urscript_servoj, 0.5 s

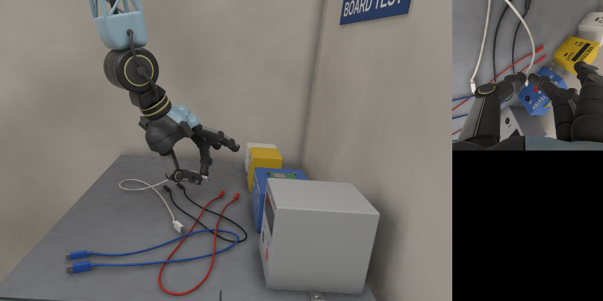R joints 12 54 2 113 -12 -21 -10, 789 -101 96, 57 0 -82, 80 21 56, 1, tips 0 -14 175, 30 95 176, 0 10 178, -30 99 175. Torso joints 679. Camera 413 -744 378, 55 79 -29, 83 -55 7
servoj([0.2033, 0.9343, 0.0369, 1.9648, -0.2125, -0.3631, -0.1794])
rq_move(253)
set_thumb([0.000, -0.014, 0.175])
set_index([0.030, 0.095, 0.176])
set_middle([0.000, 0.010, 0.178])
set_ring([-0.030, 0.099, 0.175])
set_torso([0.679])

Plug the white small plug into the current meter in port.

servoj([0.4097, 1.0727, 0.2315, 1.8720, -0.5223, -0.5980, -0.1426])
rq_move(255)
set_thumb([0.000, -0.006, 0.172])
set_middle([0.000, -0.003, 0.172])
set_ring([-0.030, 0.098, 0.175])
